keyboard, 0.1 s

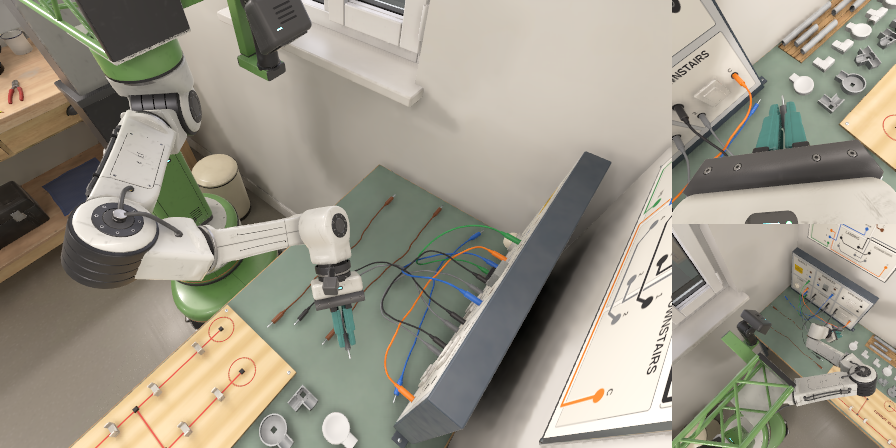R 6 671 204, 16 65 -75, -98 0 -22, 10. Base. Camera 1691, -2 81 58, 100 2 0

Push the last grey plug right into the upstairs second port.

> d10 r24 s6 q7 x10
